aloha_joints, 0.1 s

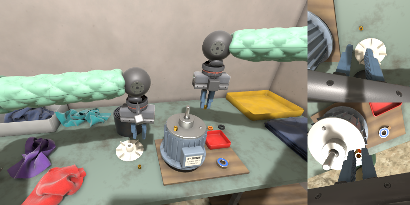R joints -20 110 33 132 111 -86 -106, 527 -388 276, 0 0 -100, -40 -92 0, 12. L joints 95 17 -87 117 96 -91 74, 554 -136 185, 0 0 -100, 43 90 0, 23. Torso joints 621. Camera 145 -37 566, 81 -31 -50, -36 -93 0
[1.665, 0.299, -1.526, 2.043, 1.674, -1.591, 1.299, 0.21, -0.352, 1.918, 0.575, 2.297, 1.942, -1.497, -1.859, 0.11, 0.621]

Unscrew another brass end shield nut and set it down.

[1.692, 0.272, -1.466, 2.015, 1.727, -1.640, 0.913, 0.21, -0.349, 1.928, 0.539, 2.240, 1.930, -1.492, -1.448, 0.00, 0.623]
